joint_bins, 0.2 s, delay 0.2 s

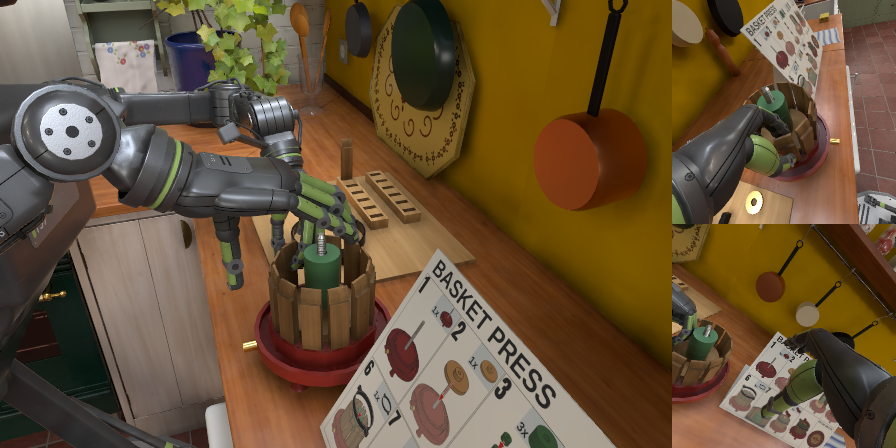R joints 119 76 -89 117 -93 61 -153, 478 -280 1223, 31 11 -94, 89 32 33, 96, tips 15 -12 123, 21 106 124, 4 106 125, -13 107 122, -28 104 102. L joints 82 28 -75 102 80 -60 39, 461 -51 1058, -23 -27 -93, -75 66 0, 22, tips 15 -28 124, 23 -65 125, 7 -65 125, -10 -41 62, -22 -40 56. Torso joints 451. Base. Camera 512 -701 1502, 3 86 -51, 100 -4 -1

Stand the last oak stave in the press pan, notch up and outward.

128 128 128 128 128 128 128 255 128 128 128 128 128 128 128 128 128 128 128 128 128 128 128 133 128 132 127 133 123 128 56 128 128 128 128 128 128 128 128 128 128 129 129 128 128 128 128 128 128 128
